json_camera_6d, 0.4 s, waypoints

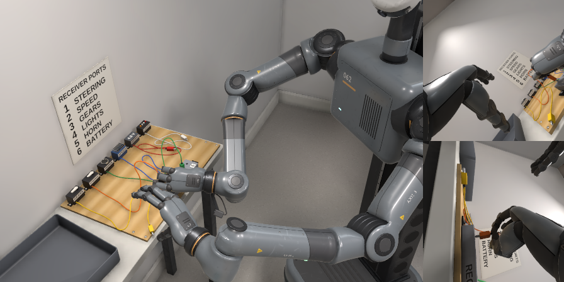R -148 108 1259, -73 -11 67, -67 -9 -74, 0, tips 18 46 107, 25 56 108, 6 45 64, -14 43 56. L -136 173 1043, -72 15 67, 28 96 9, 96, tips 17 13 122, 29 -106 123, 6 -107 125, -18 -107 121. Camera 929, -5 -78 -62
{"right": {"position": [-0.148, 0.108, 1.259], "rotation": [-0.139, 0.990, 0.009, -0.667, -0.087, -0.740], "gripper": 0.000, "thumb": [0.018, 0.046, 0.107], "index": [0.025, 0.056, 0.108], "middle": [0.006, 0.045, 0.064], "ring": [-0.014, 0.043, 0.056]}, "left": {"position": [-0.136, 0.173, 1.043], "rotation": [0.630, -0.254, 0.733, 0.279, 0.956, 0.092], "gripper": 0.096, "thumb": [0.017, 0.013, 0.122], "index": [0.029, -0.106, 0.123], "middle": [0.006, -0.107, 0.125], "ring": [-0.018, -0.107, 0.121]}}

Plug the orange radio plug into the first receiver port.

{"right": {"position": [-0.147, 0.114, 1.263], "rotation": [-0.136, 0.991, 0.013, -0.668, -0.082, -0.740], "gripper": 0.000, "thumb": [0.018, 0.050, 0.105], "index": [0.025, 0.052, 0.106], "middle": [0.006, 0.045, 0.064], "ring": [-0.013, 0.043, 0.056]}, "left": {"position": [-0.136, 0.173, 1.043], "rotation": [0.630, -0.254, 0.734, 0.279, 0.956, 0.092], "gripper": 0.096, "thumb": [0.017, 0.013, 0.122], "index": [0.029, -0.106, 0.123], "middle": [0.006, -0.107, 0.125], "ring": [-0.018, -0.107, 0.121]}}
